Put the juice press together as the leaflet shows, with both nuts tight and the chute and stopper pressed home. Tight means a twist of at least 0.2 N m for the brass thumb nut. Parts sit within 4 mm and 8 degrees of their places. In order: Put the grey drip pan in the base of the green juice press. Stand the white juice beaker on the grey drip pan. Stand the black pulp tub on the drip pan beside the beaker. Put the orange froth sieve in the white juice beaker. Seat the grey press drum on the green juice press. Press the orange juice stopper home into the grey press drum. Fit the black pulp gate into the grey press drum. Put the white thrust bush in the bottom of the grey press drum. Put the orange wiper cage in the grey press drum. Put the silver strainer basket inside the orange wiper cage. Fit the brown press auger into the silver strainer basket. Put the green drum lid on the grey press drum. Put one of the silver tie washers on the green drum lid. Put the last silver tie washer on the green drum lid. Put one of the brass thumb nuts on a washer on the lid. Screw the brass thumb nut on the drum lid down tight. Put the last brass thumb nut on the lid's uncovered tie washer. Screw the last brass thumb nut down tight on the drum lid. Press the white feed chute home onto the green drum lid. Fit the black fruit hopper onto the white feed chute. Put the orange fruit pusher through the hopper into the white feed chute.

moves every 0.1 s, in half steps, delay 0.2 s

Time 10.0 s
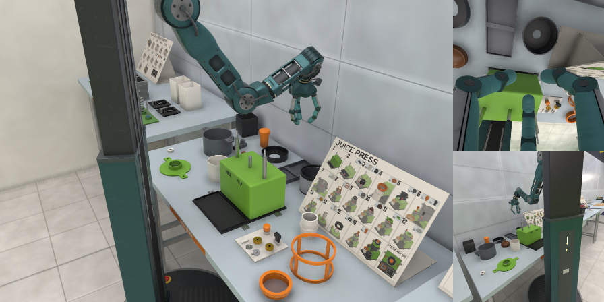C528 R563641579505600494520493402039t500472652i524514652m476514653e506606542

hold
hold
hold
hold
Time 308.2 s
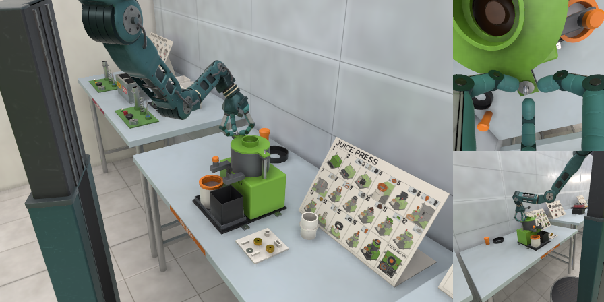C528 R501654575500600500405500532028t500477636i519511636m481511636e456602522

R504440491t500484515i515509516m485509516
R511442471500504500500t500484514i514508513m487508513
R518456446500508500500i509505508m491505508
R525476417498512501500m496502502
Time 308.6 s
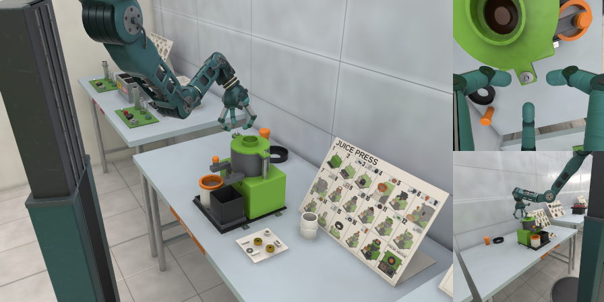C528 R502644574500600500405500532064t500461647i535520648m464521648e457603521

R529492397498514501500
R526500387500516500500
R520502384500516500500t500499500
R515504384498516501500
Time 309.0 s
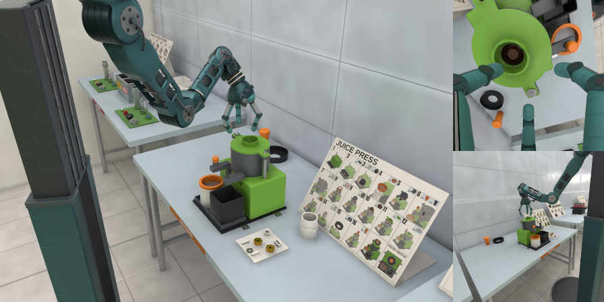C528 R508639555500600500409500541079t500453652i542524653m459524653e458609510

R511510384498518501500
R505524390497518499500
R502538393497518499500
R500556402499518498500
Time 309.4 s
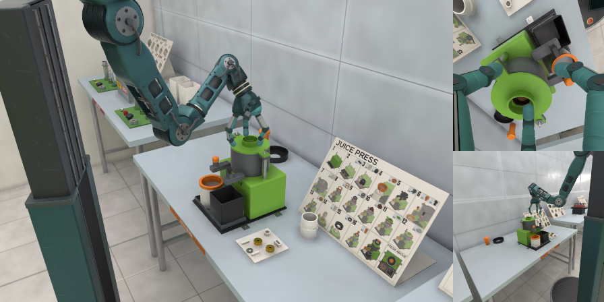C528 R510641530500600501415499553080t500452652i542524653m459524653e454615495

R499568409500518500500
R497578412498518501500
R495582418497516499500
R496584420499516498500
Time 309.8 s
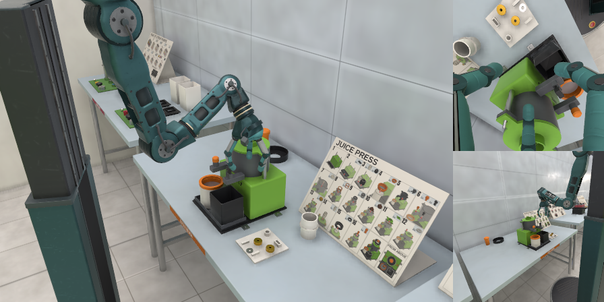C528 R510654508500600501423499564080t500452652i542524653m459524653e445619482

R496586420499518498500
R495588422499518498500
R495588425499518498500
R495588425499518498500
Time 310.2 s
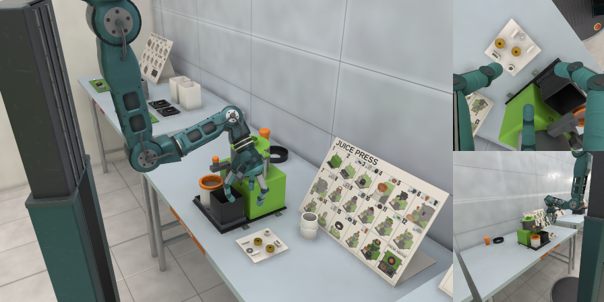C528 R509672491499600500432499573080t500452652i542524653m459524653e437620476

R495588425499518498500
R495586430499518498500
R493580435497516499500
R496560452497512499500
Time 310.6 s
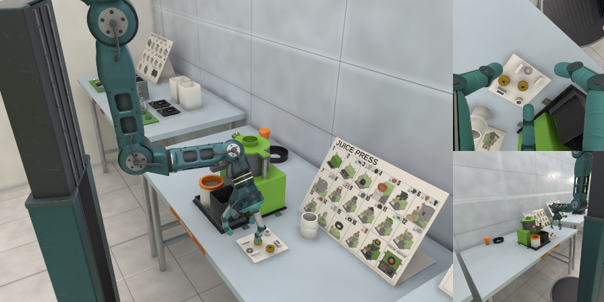C528 R508692474500600501442499582080t500452652i542524653m459524653e435620475

R499538469499508498500
R500516484499504498500
hold
hold
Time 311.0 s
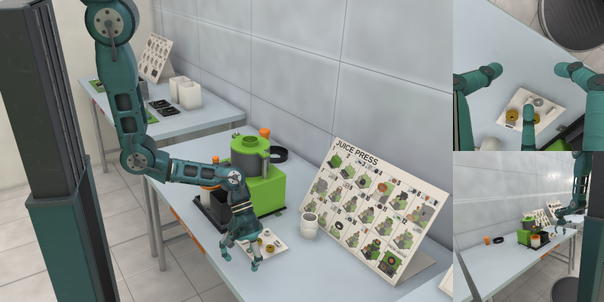C528 R507704465500600501449499586080t500452652i542524653m459524653e437620475

hold
R502496508500494500500
R503492517500486500500
R503494530500474500500
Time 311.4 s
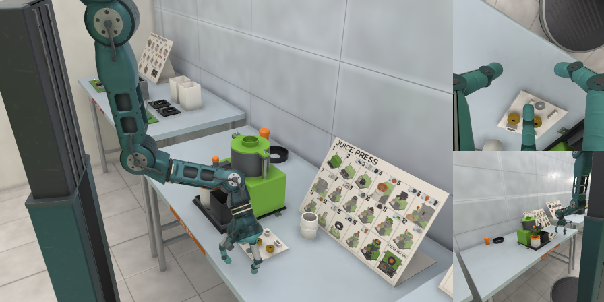C528 R507703465500600500449500586080t500452652i542524653m459524653e437620475

R505500538500468500500
R504504532500474500500
R502508520500484500500
R500506509500492500500
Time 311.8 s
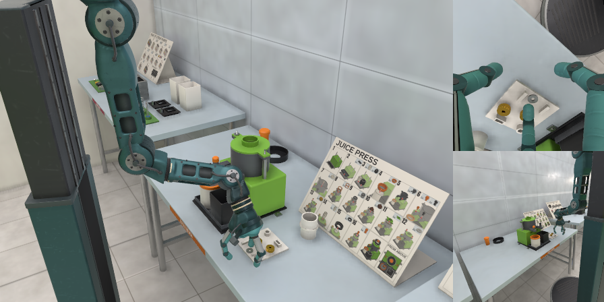C528 R508703471500600500434500575080t500452652i542524653m459524653e436620475

R501502502
hold
hold
R500514500
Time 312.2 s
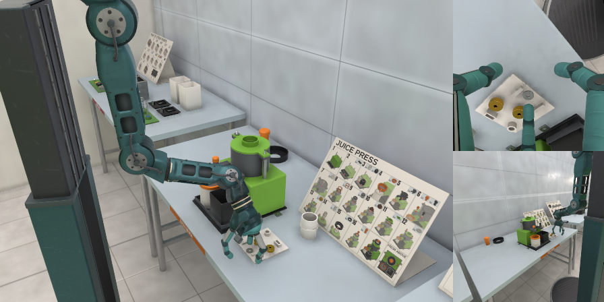C528 R508704473500600500430500571080t500452652i542524653m459524653e436620475

R500528500
R502530499
R500524500
R500514500
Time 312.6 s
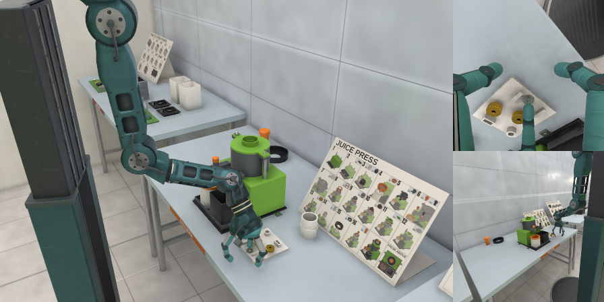C528 R508708473500600500430500571080t500452652i542524653m459524653e438620475

hold
R498506497500500500500m499501501
hold
R498504488m498501501
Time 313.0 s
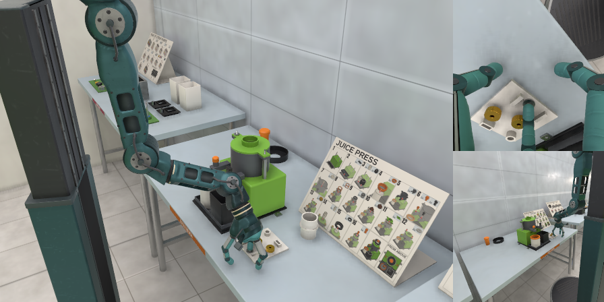C528 R508710473501600501430500571079t500452652i542524653m459524652e439620475

R496504481
R497506486
R497504495m502499501
R498494497m503498501
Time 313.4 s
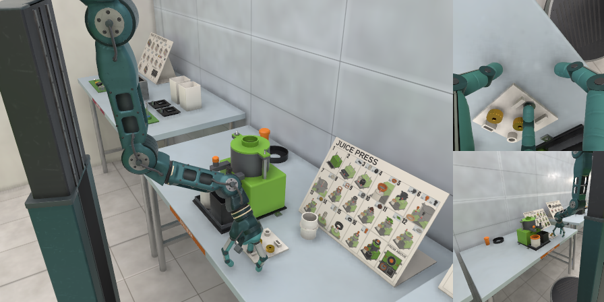C528 R508710471501600501429500571082t500452652i542524653m455526652e438620475

R498484497m504498501
R500484500
Rm501499500
Rm500500499
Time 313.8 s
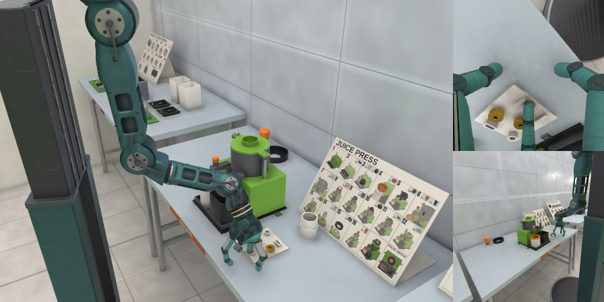C528 R508707470500600500430500571080t500452652i542524653m458524653e437620475

hold
R502498499t500503500i497499500m503498499
R500490500500502500500t500508494i493496493m508496493
R501480502500506500500t500512489i489494488m510494489
R502474508500518500500t500512487i490494486m511494486
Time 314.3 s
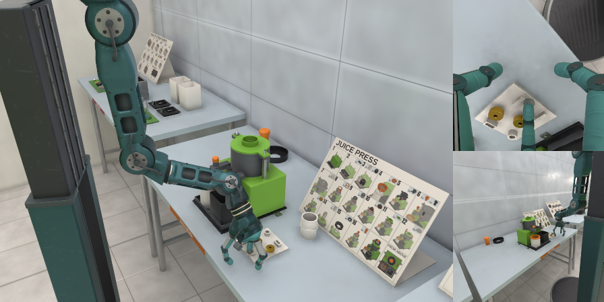C528 R508707470500600500430500571077t500453652i541523653m460523652e436620475

R504474516500534500500t500512490i490494490m510494490
R507484524500550500500i491495494m509495494
R509496529500560500500t500505497i491495498m508495498
R510500531501564502500i495497499
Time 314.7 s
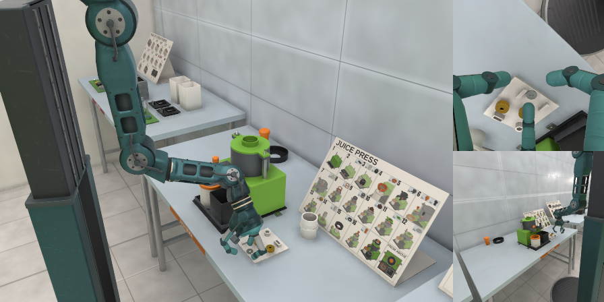C528 R508702473501600500444500583046t500469638i527516638m473515638e439620476

R509502532501564502500t500502499i497498500
R508506530501560502500t500502501m501500500
R507508526498554501500t500500499i496498498m504498498
R505508518498538501500t500502500i499500500m501500500
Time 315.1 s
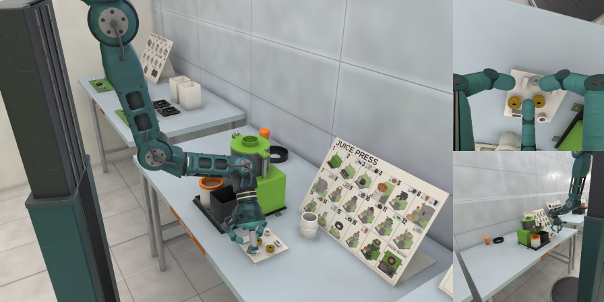C528 R510702479501600500489500599033t500473636i521512637m480512637e451618480

R501508511501522502500t500502499i498499499m502499499
R500506504501510502500t500504499i497498499m503498499
Rt500501500i501500500m499500500
Rt500501501i502501501m498501501
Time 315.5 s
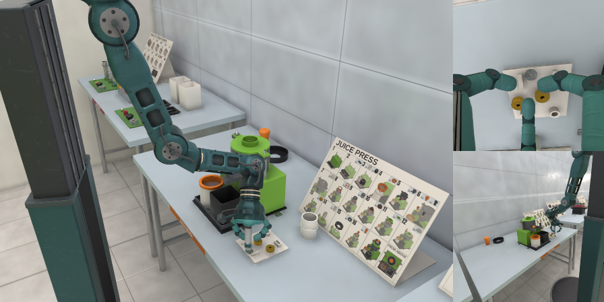C528 R511704483500600500514500599029t500475636i519511636m482511636e458617482

hold
hold
R501508502502500499500t500501500
R500518504
